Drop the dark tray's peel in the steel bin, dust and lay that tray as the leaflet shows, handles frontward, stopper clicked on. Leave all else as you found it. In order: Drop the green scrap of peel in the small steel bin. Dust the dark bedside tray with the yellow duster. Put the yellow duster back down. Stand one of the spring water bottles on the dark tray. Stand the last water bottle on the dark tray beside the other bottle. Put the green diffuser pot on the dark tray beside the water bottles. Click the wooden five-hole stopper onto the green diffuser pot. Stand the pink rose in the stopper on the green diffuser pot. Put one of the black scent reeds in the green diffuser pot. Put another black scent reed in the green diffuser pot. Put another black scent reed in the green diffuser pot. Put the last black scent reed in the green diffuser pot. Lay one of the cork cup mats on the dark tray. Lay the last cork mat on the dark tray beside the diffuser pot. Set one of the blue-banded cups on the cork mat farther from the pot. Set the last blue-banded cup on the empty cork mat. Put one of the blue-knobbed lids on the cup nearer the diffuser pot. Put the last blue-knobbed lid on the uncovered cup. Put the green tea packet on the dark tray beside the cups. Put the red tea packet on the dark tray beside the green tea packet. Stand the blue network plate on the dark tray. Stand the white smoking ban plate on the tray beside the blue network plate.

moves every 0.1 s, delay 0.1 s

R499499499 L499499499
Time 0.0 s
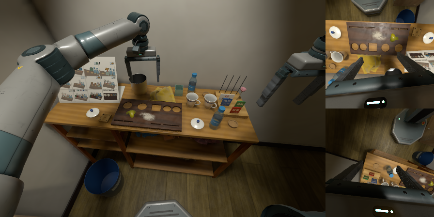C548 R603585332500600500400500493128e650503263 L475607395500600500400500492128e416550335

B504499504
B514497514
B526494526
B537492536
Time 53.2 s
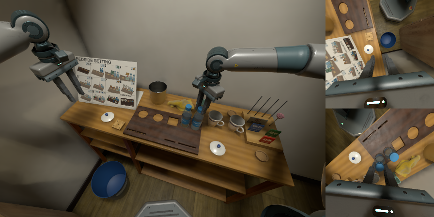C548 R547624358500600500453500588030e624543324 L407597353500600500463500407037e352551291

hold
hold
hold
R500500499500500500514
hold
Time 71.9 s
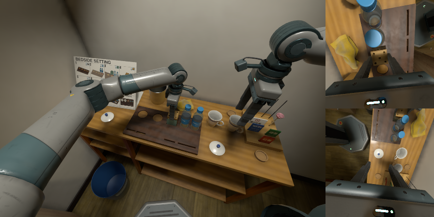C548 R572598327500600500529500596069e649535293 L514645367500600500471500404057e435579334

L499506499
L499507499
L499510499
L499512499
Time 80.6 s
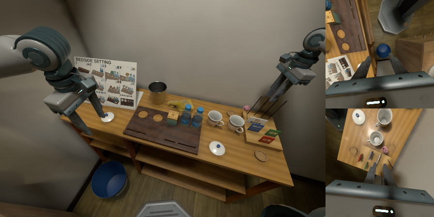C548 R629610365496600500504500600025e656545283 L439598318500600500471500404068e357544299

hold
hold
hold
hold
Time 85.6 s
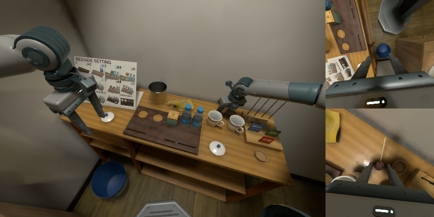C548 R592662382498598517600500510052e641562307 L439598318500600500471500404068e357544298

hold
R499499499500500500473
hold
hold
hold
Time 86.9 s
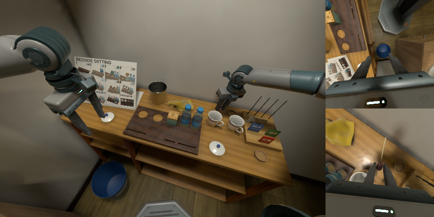C548 R586649383498599513599500513026e637555312 L439598318500600500471500404068e357544299

R437480507484489496500
R436482507484489496500
R435484504485489495500
R435486500485488495500
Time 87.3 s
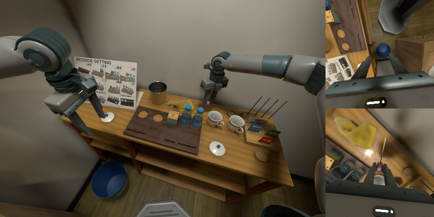C548 R564641386502600493596500527027e617553328 L439598318500600500471500404068e357544298

R435488493485488494500
R436489487485488494500
R438491479485489493500
R440493471486489493500e428503518
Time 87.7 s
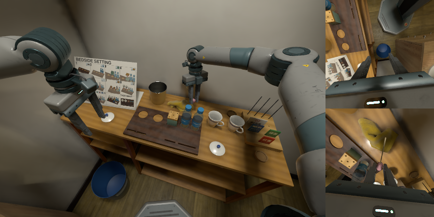C548 R543637385511597476592500540027e593553340 L439598317500600500471500404068e357544298

R444495464486489493500
R449496457486488492500
R453498452486488492500
R457501448486488491500e442503502
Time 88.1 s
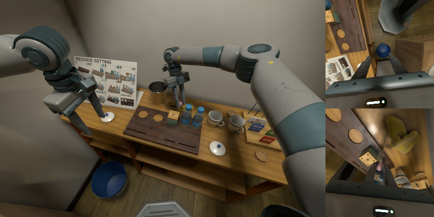C548 R523634375523590463586500551027e571553345 L439597317500600500471500404068e358544298

R460506447487489491500e438500500 Le501501501
R462510448487489490500e435502497
R464518452489490491500e440515494
R469528458491492492500e446529492
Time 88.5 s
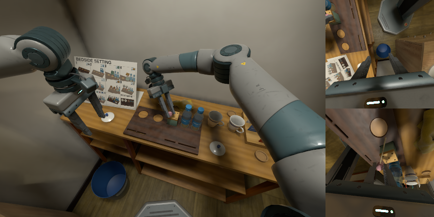C548 R509637358538580454578500563027e552554345 L439598317500600500471500404068e358544298

R477534468493495495500e459532491
R487535480496497497500e471532492
R495527490e484523494
R499516496
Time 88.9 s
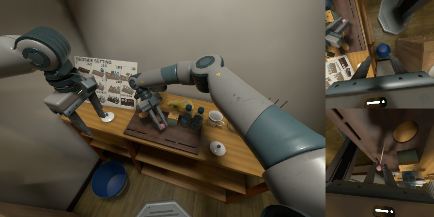C548 R500647346547572450573500568027e537563343 L439598318500600500471500404068e358544299

hold
hold
hold
hold
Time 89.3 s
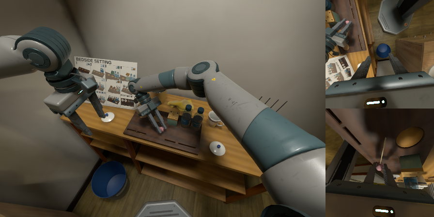C548 R500651345548572450573500569027e535566342 L439598318500600500471500404068e358544299

hold
hold
R503499499
hold
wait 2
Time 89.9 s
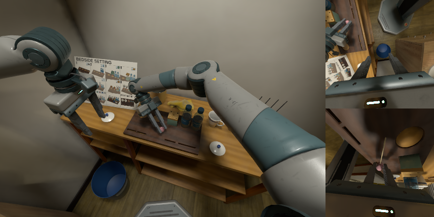C548 R500651345548572450573500569027e536566342 L439598318500600500471500404068e358544298

hold
R501500499
R501503499
R501505499
R501506499
R501506499
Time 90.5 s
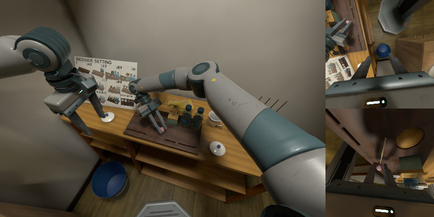C548 R500652346548572450573500569027e536567342 L439598318500600500471500404068e358544298

R501507499
R501507499
R501507499
R501506499
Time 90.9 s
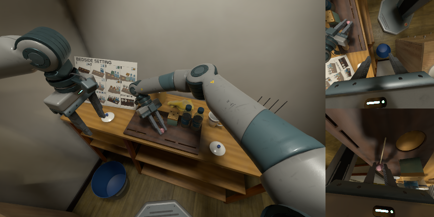C548 R500655346548572450573500569027e535569342 L439598318500600500471500404068e358544298

R501506499
R501499499
hold
hold
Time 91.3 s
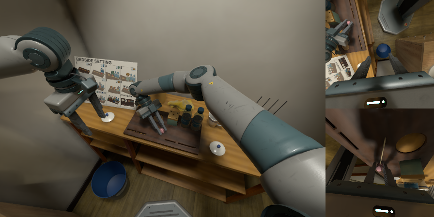C548 R500656346548572450573500569026e535570342 L439598318500600500471500404068e358544299

R501497498
hold
hold
R501499499500500500527
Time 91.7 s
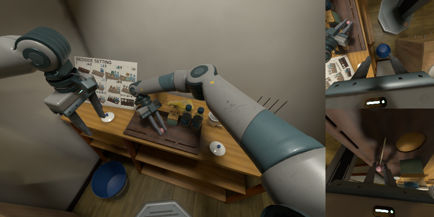C548 R500655346548572450572500569026e535569342 L439598318500600500471500404068e358544298

hold
hold
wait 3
R501497499503500503500
R501494499506500506500
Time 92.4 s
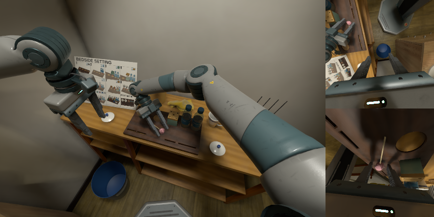C548 R500655346548572450573500569053e535569342 L439598318500600500471500404068e358544298

R501492500510500509500
R501491500513500512500
R501494500516500515500
R500496500518500518500
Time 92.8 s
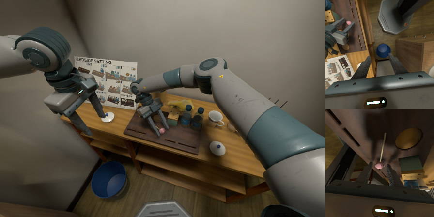C548 R500654346542580458572499569053e543563344 L439598317500600500471500404068e358544298

R500499500519500519500
R499500500520500520500
R499500501520500521500
R498499501521500521500
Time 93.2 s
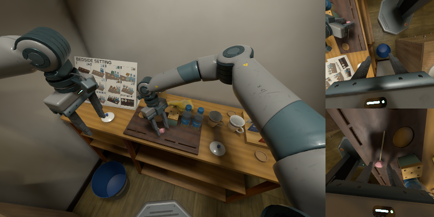C548 R500653346526593474572499569053e560554346 L439598318500600500471500404068e358544298

R499499501521500521500
R498499500521500521500
R498499500521500521500
R498499500521499521500
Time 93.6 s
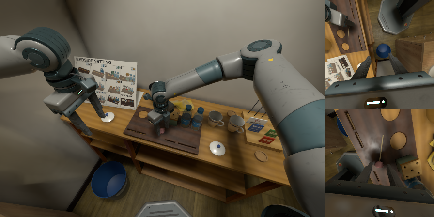C548 R499653347500600502572499569053e576550345 L439598318500600500471500404068e358544298

R498499501521499521500
R498498501521499521500
R498498501521500521500
R498497501520500521500
